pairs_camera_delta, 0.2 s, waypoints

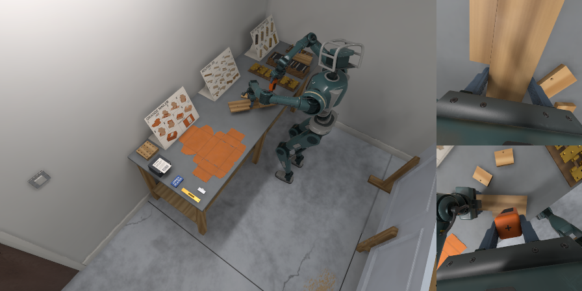R 441 -511 1973, -12 39 91, 89 -37 27, 42. L 274 -371 2157, -2 56 83, -23 -81 55, 76. Base. Camera 1614, 1 -57 -82

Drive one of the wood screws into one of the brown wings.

R: position x=+0 y=+3 z=+4 grip=-10 | L: position x=+1 y=+2 z=+1 rotation rx=+0.4 ry=+0.4 rz=+0.6 grip=-10 | base forward=+0 left=+0 turn_left=+0.0
